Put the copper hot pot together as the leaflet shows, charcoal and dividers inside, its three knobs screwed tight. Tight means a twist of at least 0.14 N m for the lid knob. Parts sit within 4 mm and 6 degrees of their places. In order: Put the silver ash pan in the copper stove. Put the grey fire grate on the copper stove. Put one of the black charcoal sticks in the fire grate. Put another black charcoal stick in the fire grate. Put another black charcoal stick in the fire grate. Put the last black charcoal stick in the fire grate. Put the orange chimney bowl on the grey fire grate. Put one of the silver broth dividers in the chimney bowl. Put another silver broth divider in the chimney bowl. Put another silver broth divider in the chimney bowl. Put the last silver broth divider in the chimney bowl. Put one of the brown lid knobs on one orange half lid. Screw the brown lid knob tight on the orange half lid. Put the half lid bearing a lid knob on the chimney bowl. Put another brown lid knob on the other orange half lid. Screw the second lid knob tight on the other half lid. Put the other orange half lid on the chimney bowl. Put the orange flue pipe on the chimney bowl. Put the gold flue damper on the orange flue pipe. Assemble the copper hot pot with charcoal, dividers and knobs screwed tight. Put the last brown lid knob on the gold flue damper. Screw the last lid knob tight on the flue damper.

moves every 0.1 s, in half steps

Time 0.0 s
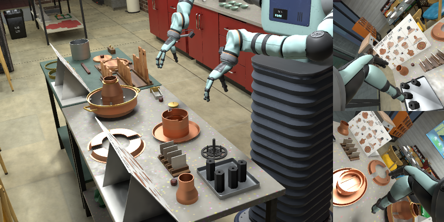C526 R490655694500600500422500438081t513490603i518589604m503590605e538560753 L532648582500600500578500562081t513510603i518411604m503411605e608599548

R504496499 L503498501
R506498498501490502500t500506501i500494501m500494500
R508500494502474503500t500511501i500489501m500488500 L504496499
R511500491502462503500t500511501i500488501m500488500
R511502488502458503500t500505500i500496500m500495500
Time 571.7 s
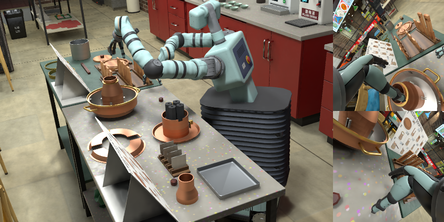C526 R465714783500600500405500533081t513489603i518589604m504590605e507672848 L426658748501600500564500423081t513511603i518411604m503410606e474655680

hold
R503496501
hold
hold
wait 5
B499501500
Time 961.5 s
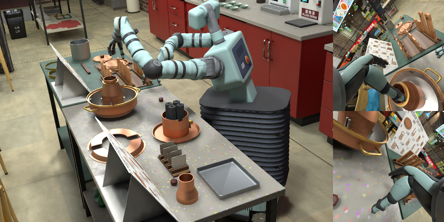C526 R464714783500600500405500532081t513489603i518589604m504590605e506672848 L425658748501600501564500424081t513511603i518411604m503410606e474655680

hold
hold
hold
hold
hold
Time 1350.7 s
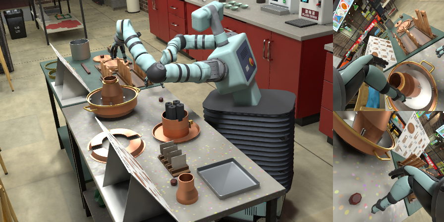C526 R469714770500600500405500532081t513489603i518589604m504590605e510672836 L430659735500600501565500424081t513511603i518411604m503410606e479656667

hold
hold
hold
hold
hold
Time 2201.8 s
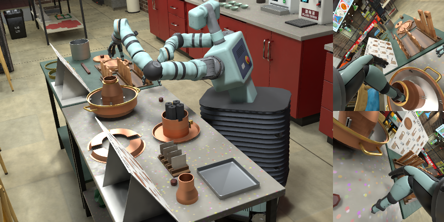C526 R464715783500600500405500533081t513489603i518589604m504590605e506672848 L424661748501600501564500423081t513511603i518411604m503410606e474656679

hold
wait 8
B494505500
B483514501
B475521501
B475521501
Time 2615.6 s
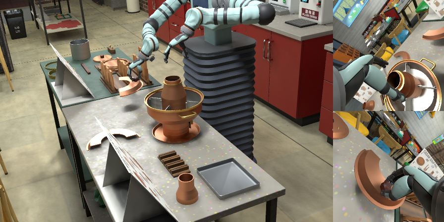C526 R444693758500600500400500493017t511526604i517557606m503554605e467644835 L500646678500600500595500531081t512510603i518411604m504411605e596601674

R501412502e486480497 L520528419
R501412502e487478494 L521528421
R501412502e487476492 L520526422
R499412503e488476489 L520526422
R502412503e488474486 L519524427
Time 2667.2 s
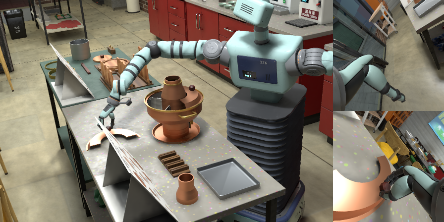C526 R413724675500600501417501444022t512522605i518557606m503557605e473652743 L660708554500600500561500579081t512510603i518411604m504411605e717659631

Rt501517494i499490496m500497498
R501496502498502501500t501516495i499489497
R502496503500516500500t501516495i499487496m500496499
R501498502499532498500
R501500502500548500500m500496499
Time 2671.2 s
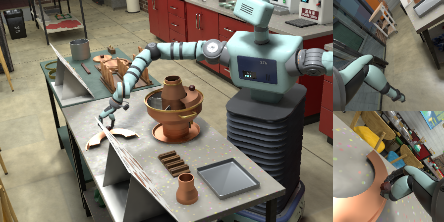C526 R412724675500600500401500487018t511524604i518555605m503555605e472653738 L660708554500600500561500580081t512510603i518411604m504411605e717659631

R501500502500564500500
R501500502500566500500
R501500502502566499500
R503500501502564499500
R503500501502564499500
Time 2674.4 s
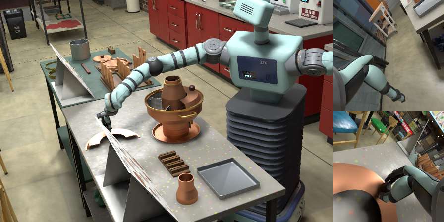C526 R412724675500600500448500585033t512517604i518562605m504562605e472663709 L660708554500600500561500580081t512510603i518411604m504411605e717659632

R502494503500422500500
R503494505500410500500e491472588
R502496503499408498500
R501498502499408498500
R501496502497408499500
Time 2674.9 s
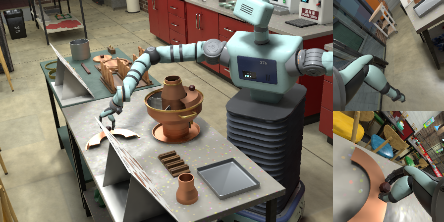C526 R413724675500600501401500516033t512517604i518562605m504562605e471656731 L660708554500600500561500579081t512510603i518411604m504411605e717659632

R501496502497408499500
R501496502497408499500t501503500i499497500m500498500
R502496503499410498500t501508500i499491500m500492500
R502496503499416498500t500504500i500495500m500496500
R498496501497446499500t500507499i500495499
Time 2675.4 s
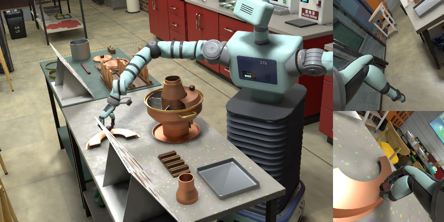C526 R413724675501600501420501440023t513521605i518557606m504557605e473652743 L660708554500600500561500579081t512510603i518411604m504411605e717659631

R498496501497480502500t501512497i500492497m500498499
Rt502518494i499489496m500496498
hold
R503496501499514498500t501517495i500487496m500496499e498492489
R503498501500530500500t501516495i500486496
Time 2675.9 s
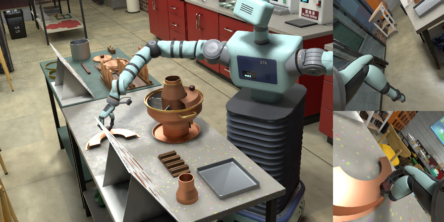C526 R413724675500600500420500440019t513525604i518557605m504555604e473651743 L660708554500600500561500580081t512510603i518411604m504411605e717659631

R501500502500548500500
R501500502500562500500
R501498502501568502500
R500500500500570500500
R501500502500572500500t505515495
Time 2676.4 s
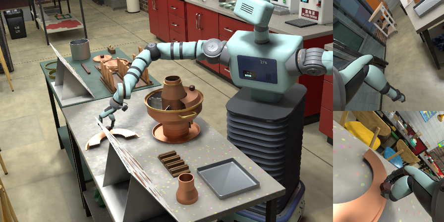C526 R413724675500600499400500500018t511525604i518556605m504555604e472653737 L660708554500600500561500579081t512510603i518411604m504411605e717659631

R501498502503570501500
R501500502502570499500
R501500502500570500500
R501498502501570502500
R503500501502570499500
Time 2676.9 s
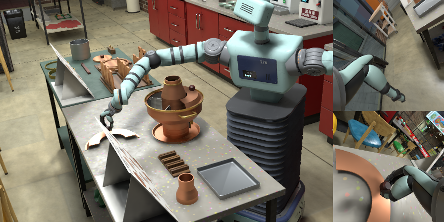C526 R413724675499600500422500562018t512525604i518556605m504554604e471658723 L660708554500600500561500580081t512510603i518411604m504411605e717659631

R503500501502570499500
R503498501502568499500t504513496i499490497m500498499
R501498502500544500500t501505499i499496499m500499500
Rt500499500i500501500m500501500
R502496503t500499500i500501500
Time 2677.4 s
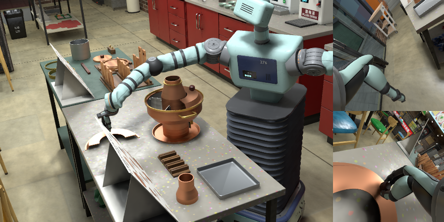C526 R413724675500600500452500588021t511523604i518557605m504555604e472662710 L660708554500600500561500580081t512510603i518411604m504411605e717659631

Rt500498500i500502500m500502500
Rt500498500i500502500m500503500
R501498502502496499500t500496500i500504500m500504500
R501498502500460500500i500503500
R502496503500418500500t501496500m500503500
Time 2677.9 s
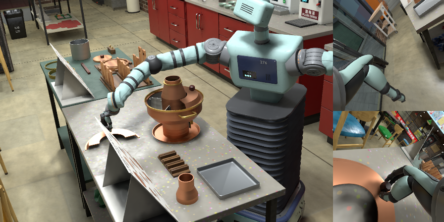C526 R412724675500600501441499580028t511519604i518561605m504559604e472661714 L660708554500600500561500579081t512510603i518411604m504411605e717659631

R503494505499398498500m500502501e490468596
R502494503499392498500m500502501
R501496502499392498500
R500496500497392499500t500502500i499498500m500498500
R503498501497394499500t500507501i499492500m500493500
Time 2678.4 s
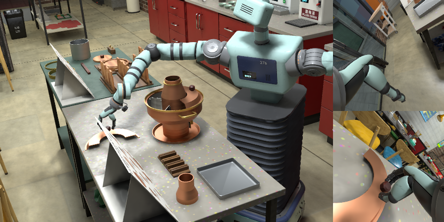C526 R413724675500600501401500483030t512518604i518561605m504560605e472654737 L660708554500600500561500579081t512510603i518411604m504411605e717659631

R504496502499398498500t500502500i500497500m500499500
R499494503497432499500t501507499i500496499m500498499
Rt501512497i500493498m500498499
R500496500497496499500t502519495i499488497m500493498
Rt501516495
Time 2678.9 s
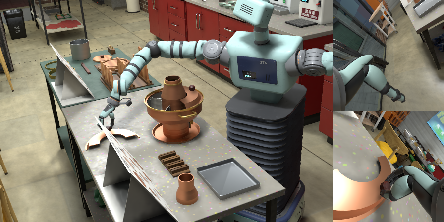C526 R413724675500600500416500446019t513525604i517557605m503555604e473651743 L660708554500600500561500579081t512510603i518411604m504411605e717659631

R501498502500512500500t501516495i499487496m500495499
R501498502500528500500i500486496m500495499
R501500502500544500500t502516495
R501500502500558500500i500487496
R501500502500564500500e493508464
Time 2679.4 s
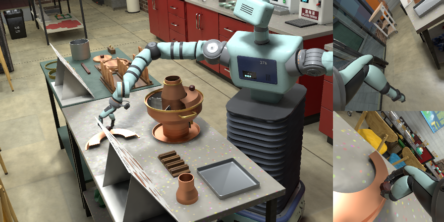C526 R413724675500600500402500481018t511525604i519556605m503555605e472653740 L660708554500600500561500580081t512510603i518411604m504411605e717659631

R501500502501564502500
R501500502501564502500
R501500502500566500500
R501500502502566499500t505516495
R501500502502564499500
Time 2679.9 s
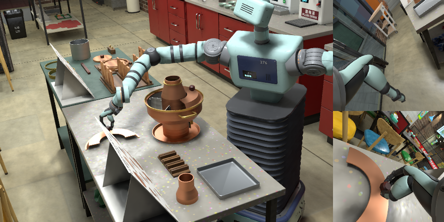C526 R413724675500600500409500542018t511525604i519556605m503554605e471656729 L660708554500600500561500580081t512510603i518411604m504411605e717659631

R503500501500564500500
R501500502500566500500
R501500502502566499500
R503500501503562501500t503514496i499489497m501497499
R503500501503542501500t501506499i499495499m500499500
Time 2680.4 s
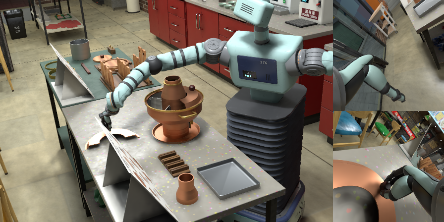C526 R413724675500600500449499586018t512524604i519556605m503554605e472661712 L660708554500600500561500580081t512510603i518411604m504411605e717659631

R501498502500516500500t500499500i500501500m500501500
Rt500499500
Rt500498500i500502500m500502500
Rt500498500i500502500m500502500
Rt500495500i500504500m500505500
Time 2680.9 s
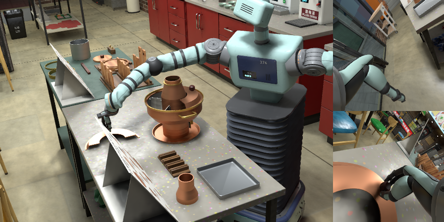C526 R413724675500600500452500587024t512521604i519559605m503557605e472662709 L660708554500600500561500580081t512510603i518411604m504411605e717659632

Rt501495500m500505500
Ri499502500
Ri499501500m500503500
hold
hold
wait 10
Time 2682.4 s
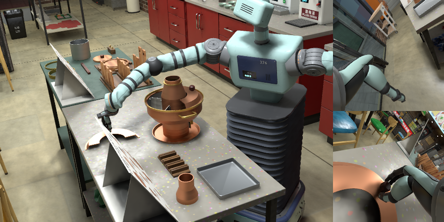C526 R413724675500600500451500587033t512517604i518562605m503562605e472662709 L660708554500600500561500580081t512510603i518411604m504411605e717659632

R501496502500462500500
R499496503500422500500
R501496504499410498500
R501496504499410498500
R501496502497408499500e501474574
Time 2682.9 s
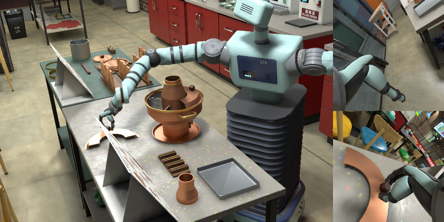C526 R412724675500600501406500534033t513517604i518562605m503562605e471658727 L660708554500600500561500580081t512510603i518411604m504411605e717659632

R501496502497408499500
R501496502499408498500
R501496502497408499500t500503500i500498500m500498500
R502498503497410499500t500508500i500492500m500492500
R501496504497416499500t500506500i500494500m500494500
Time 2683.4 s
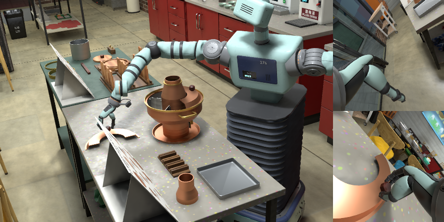C526 R413724675501600501410501457028t513520604i518559605m503560605e473652742 L660708554500600500561500579081t512510603i518411604m504411605e717659631

R498496501498446501500t500505499i500497499m500499500
R498496501498480501500t501510497i500494498m500500499
Rt502517495i499490497m501497499
hold
R501496502500514500500t501516496i499488497m500496499
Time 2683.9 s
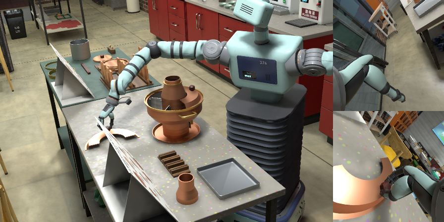C526 R412724675500600500422501438019t513525604i517557605m504556604e473652743 L660708554500600500561500579081t512510603i518411604m504411605e717659631

R501498502500530500500t501516495i500487496m500496498
R503500501500548500500i500486496m500495498
R501500502500564500500m500495499e496504479
R501500502500570500500
R501500502501570502500
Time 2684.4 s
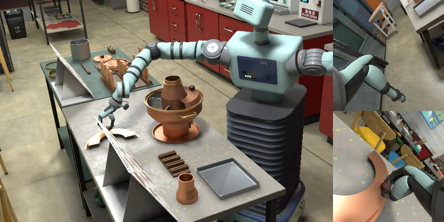C526 R412724675501600500401501487018t511525604i519556605m503556604e472653739 L660708554500600500561500580081t512510603i518411604m504411605e717659631

R501500502501570502500
R501500502500570500500t505516495
R501500502502570499500
R503500501502570499500e497518435
R503500501502570499500
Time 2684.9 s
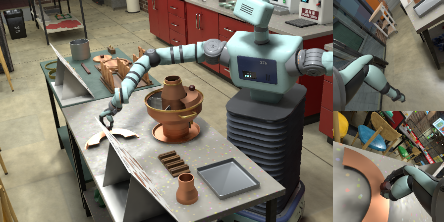C526 R412724675500600499414500552018t512525604i519556605m503555604e471657727 L660708554500600500561500580081t512510603i518411604m504411605e717659631

R503500501502570499500
R501500502502570499500
R503500501500566500500t503513496i499490497m500497499
R503498501500542500500t501505499i499496499m500499500
R503498501502514499500t500499500i500501500m500501500
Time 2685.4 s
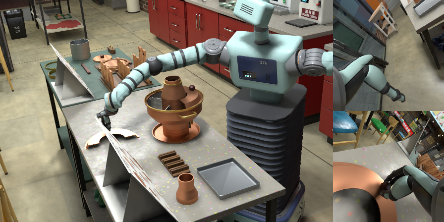C526 R412724675500600499451500587019t512524604i518557605m503555605e472662710 L660708554500600500561500579081t512510603i518411604m504411605e717659631

Rt500499500i500501500m500501500
R502498503500500500500t500498500i500502500m500502500
Rt500498500i500502500m500502500
R501498502500496500500t500495500i500504500m500504500
R501496502500460500500t501495500m500504500
R501496502500418500500i499502500
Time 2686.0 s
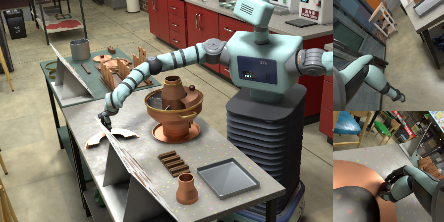C526 R412724675500600500441500581029t512519604i519562605m503560605e471661713 L660708554500600500561500579081t512510603i518411604m504411605e717659632

R502496503499398498500t501497500m501502500
R502496503497392499500
R501496502497392499500e504468582
R501496502499392498500t500502500i500498500m500499500
R501496502497396499500t500508500i500493500m500493500
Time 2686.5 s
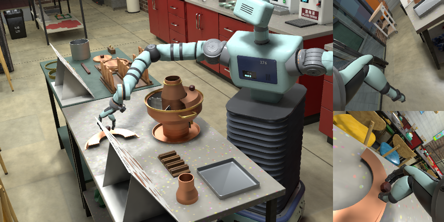C526 R412724675501600501400501493032t513517604i518562605m504562605e472653737 L660708554500600500561500579081t512510603i518411604m504411605e717659631

R502496503497402499500t500506500m500494500
R499494503497432499500t500505499i500497499m500499500
R498494501497472502500t501510497i500494498m500498499
Rt502517495i500490497m500496498
hold
